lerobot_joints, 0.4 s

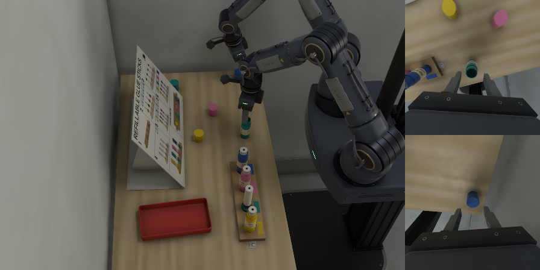R joints 20 35 -13 101 -26 49 -21, 364 -419 76, -25 -5 -97, 20 -98 -1, 52. L joints -54 58 -13 92 -5 45 26, 376 -123 115, 0 0 -100, -39 -92 0, 52. Torso joints 557. Base. Camera 636 1059 1430, -6 -64 -77, -100 7 1
{"right_j1.pos": 19.7, "right_j2.pos": 35.0, "right_j3.pos": -12.5, "right_j4.pos": 101.3, "right_j5.pos": -26.4, "right_j6.pos": 49.3, "right_j7.pos": -21.0, "right_grip.pos": 48, "left_j1.pos": -53.9, "left_j2.pos": 57.6, "left_j3.pos": -12.7, "left_j4.pos": 92.1, "left_j5.pos": -4.6, "left_j6.pos": 45.5, "left_j7.pos": 26.5, "left_grip.pos": 47, "t1.pos": 557.4, "forward.pos": 0.0, "left.pos": 0.0, "turn_left.pos": 0.0}

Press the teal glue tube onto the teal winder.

{"right_j1.pos": 20.3, "right_j2.pos": 36.8, "right_j3.pos": -13.0, "right_j4.pos": 100.5, "right_j5.pos": -26.8, "right_j6.pos": 48.1, "right_j7.pos": -21.0, "right_grip.pos": 48, "left_j1.pos": -53.9, "left_j2.pos": 57.5, "left_j3.pos": -12.7, "left_j4.pos": 92.1, "left_j5.pos": -4.6, "left_j6.pos": 45.5, "left_j7.pos": 26.4, "left_grip.pos": 47, "t1.pos": 557.4, "forward.pos": 0.1, "left.pos": -0.1, "turn_left.pos": 0.0}
